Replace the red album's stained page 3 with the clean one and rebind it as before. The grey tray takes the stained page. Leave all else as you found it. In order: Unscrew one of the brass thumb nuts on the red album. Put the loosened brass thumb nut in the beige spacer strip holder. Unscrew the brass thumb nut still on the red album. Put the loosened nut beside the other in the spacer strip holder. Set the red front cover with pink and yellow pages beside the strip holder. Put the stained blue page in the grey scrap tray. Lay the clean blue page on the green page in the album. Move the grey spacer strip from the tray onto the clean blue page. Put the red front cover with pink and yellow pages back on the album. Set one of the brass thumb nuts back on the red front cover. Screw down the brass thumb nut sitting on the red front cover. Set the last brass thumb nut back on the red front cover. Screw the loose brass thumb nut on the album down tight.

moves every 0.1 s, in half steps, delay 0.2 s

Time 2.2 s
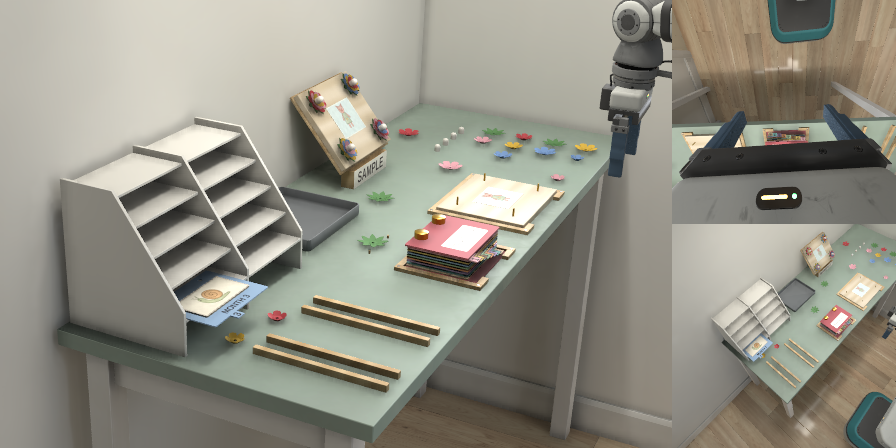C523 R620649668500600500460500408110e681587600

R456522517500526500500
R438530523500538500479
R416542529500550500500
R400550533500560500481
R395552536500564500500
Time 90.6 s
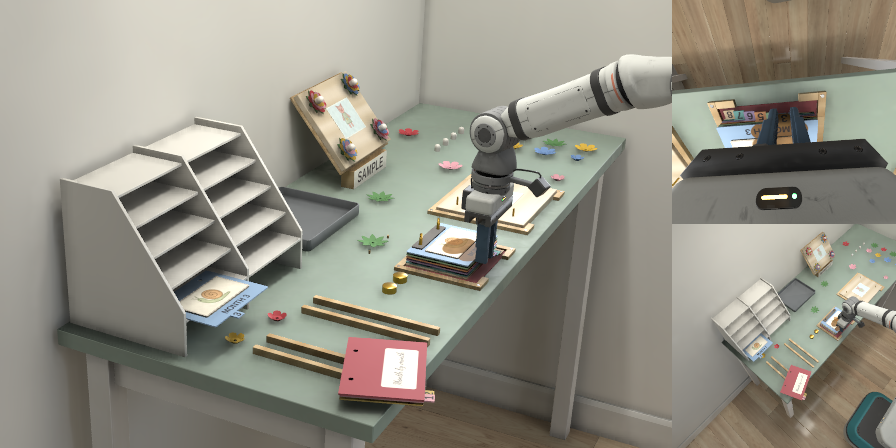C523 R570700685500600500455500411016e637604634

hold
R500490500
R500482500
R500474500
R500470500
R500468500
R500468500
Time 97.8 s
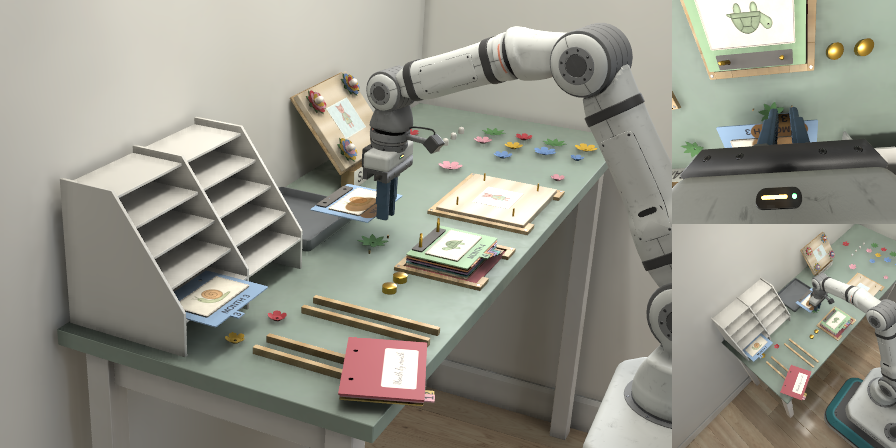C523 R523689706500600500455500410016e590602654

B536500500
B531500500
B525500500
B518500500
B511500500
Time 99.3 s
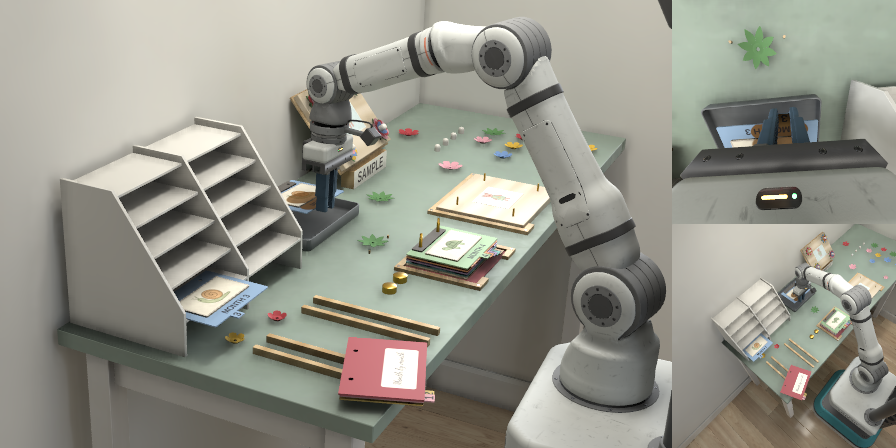C523 R500694718496600492456491410016e568606668

R502500508466500517500
R504494508466500517500
R506484510468500516500
R508476514468500516500
R508472516466500517500
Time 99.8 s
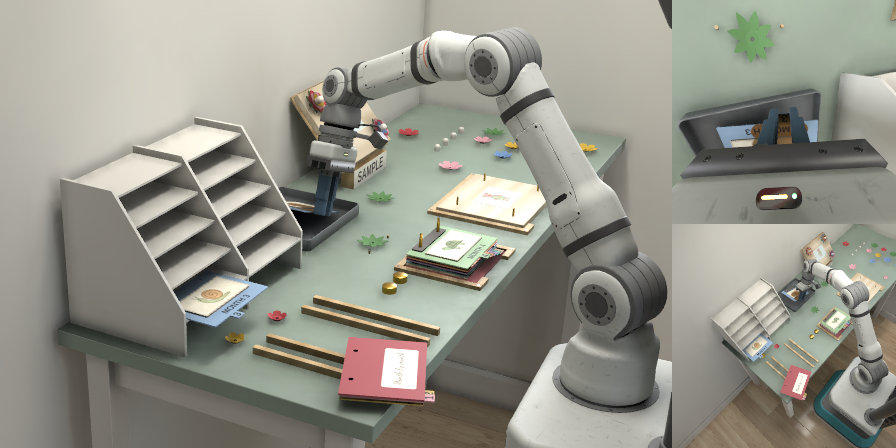C523 R499695721482591464460459418016e569612679

R506472516466500517500
R508474518466500517500
R510476518468500514500
R508482514474500510500
R504488508484500508500
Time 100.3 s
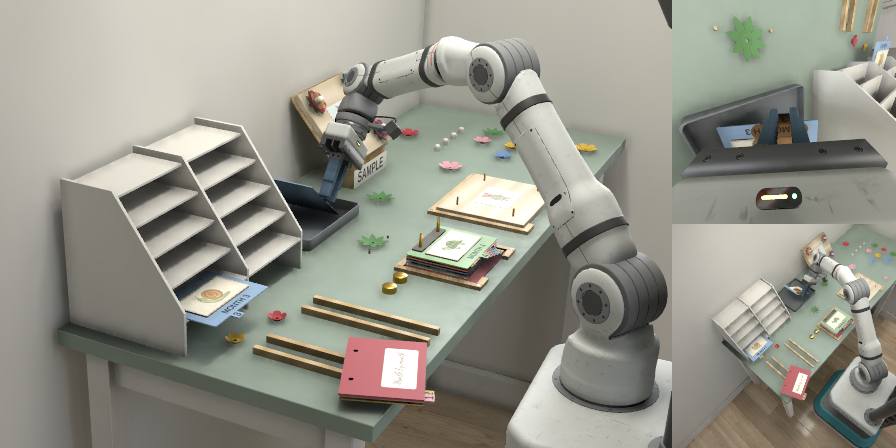C523 R501688725469573439469431434016e571620690

R502492504492500504500
R502498502
R498504496506500498500
R496510492514500494500
R494516484522500490500
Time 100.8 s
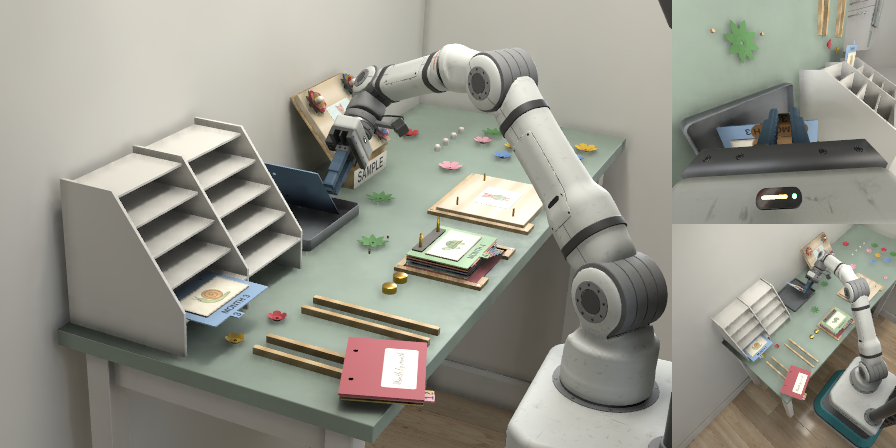C523 R502686727466565432472424441016e571622693

R492522482530500486500
R492522482534500483500
R492524484534500483500
R494528486534500483500
R494528486534500485500
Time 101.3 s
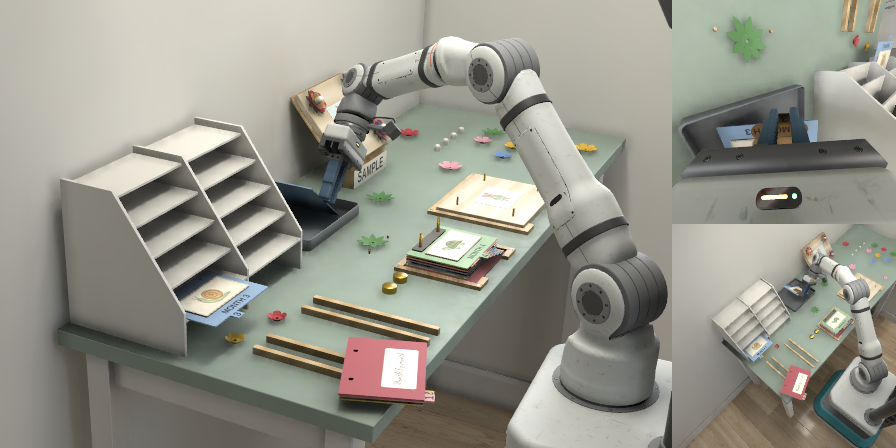C523 R500691723474582449464443426016e570615683

R494528488534500485500
R496528490534500483500
R496528492534500483500
R496528492532500484500
R498524494528500486500
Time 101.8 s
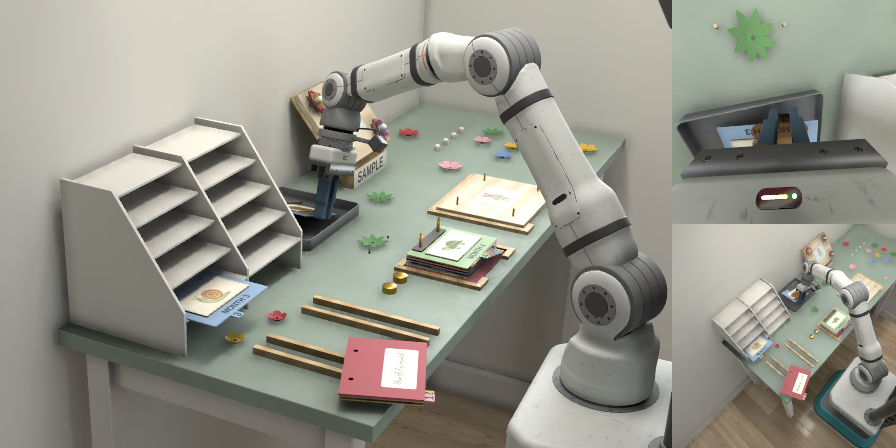C523 R499699720488596476458473413016e567609673

R498522498522500488500
R500518500518500490500
R500514500514500492500
R500508498
hold
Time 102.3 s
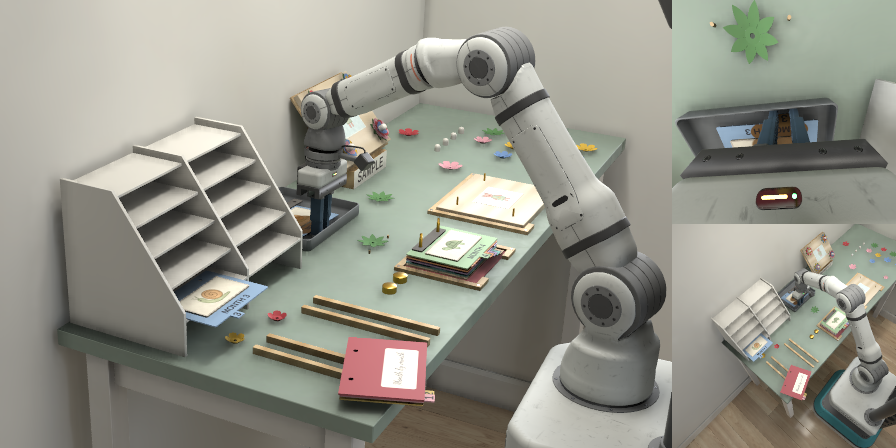C523 R498706719501600498456499410016e564609668

hold
hold
R500500500500500500510
hold
hold
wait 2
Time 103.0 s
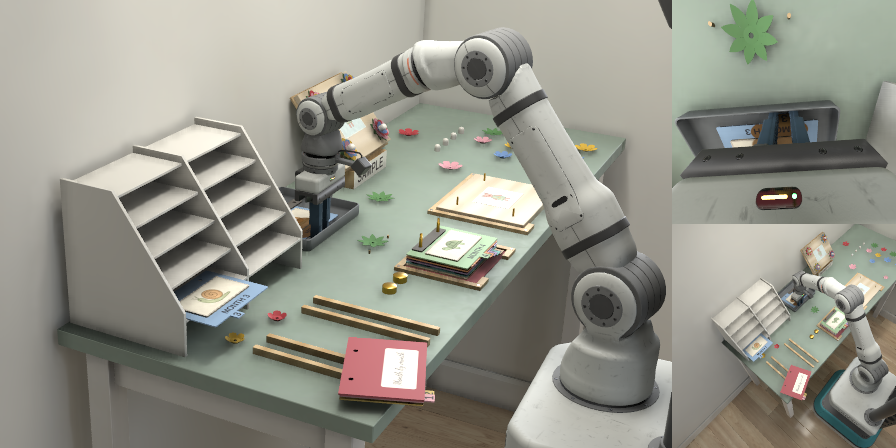C523 R498706719501600499456500410023e564609668

hold
R502494500
R502482500
R502462498
R506442490
R519434466
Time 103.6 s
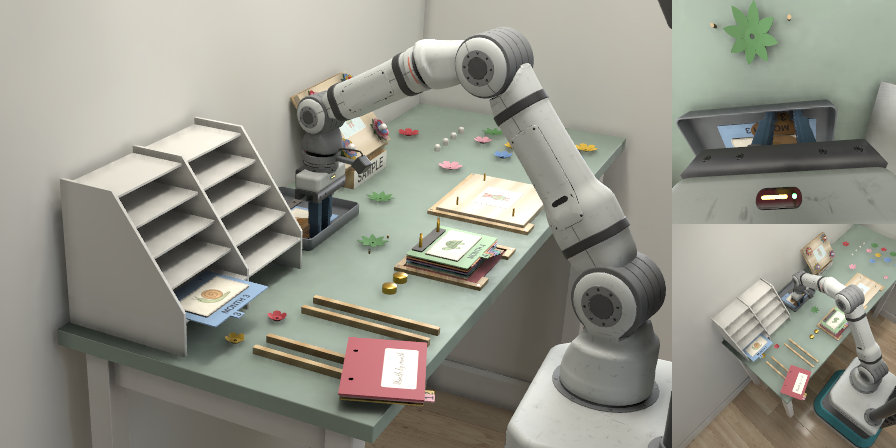C523 R499702719501600499456500410026e565608667

R539444431
R551460403
R550470389500502502500
R538476383
R518480376
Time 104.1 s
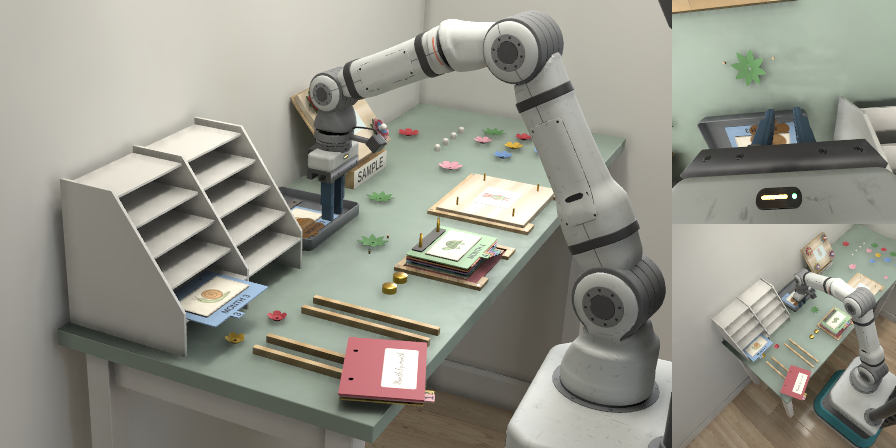C523 R508690700500600500455500410026e578596653

R492486374500500500500
R468490376
R454492379
R446492379
R444494379
